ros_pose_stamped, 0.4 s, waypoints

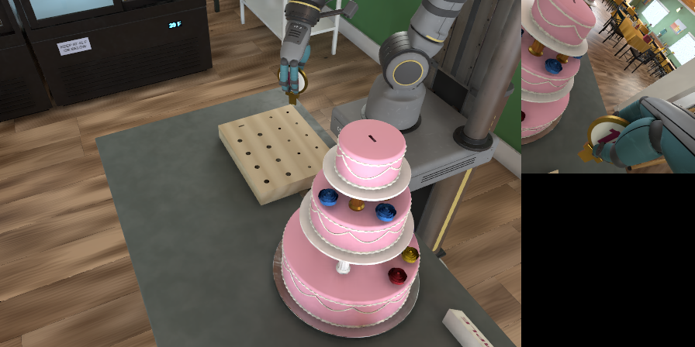R 378 61 1084, 0 0 -100, 79 61 0, 0, tips 13 34 104, 20 46 105, 5 45 106. Base. Camera 733 697 1571, -29 -65 -70, -91 42 -2
pose: {position: {x: 0.3783, y: 0.0606, z: 1.0842}, orientation: {x: 0.442, y: 0.897, z: -0.002, w: 0.001}}
gripper: {position: 0.0000}
thumb: {thumb_x: 0.0130, thumb_y: 0.0337, thumb_z: 0.1045}
index: {index_x: 0.0201, index_y: 0.0460, index_z: 0.1054}
middle: {middle_x: 0.0047, middle_y: 0.0449, middle_z: 0.1056}
base: {forward: 0.0000, left: 0.0000, turn_left: 0.000}

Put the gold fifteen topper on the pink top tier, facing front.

pose: {position: {x: 0.3741, y: 0.1549, z: 1.1425}, orientation: {x: 0.581, y: 0.814, z: -0.004, w: -0.002}}
thumb: {thumb_x: 0.0130, thumb_y: 0.0467, thumb_z: 0.0995}
index: {index_x: 0.0181, index_y: 0.0390, index_z: 0.1024}
middle: {middle_x: 0.0044, middle_y: 0.0373, middle_z: 0.1017}
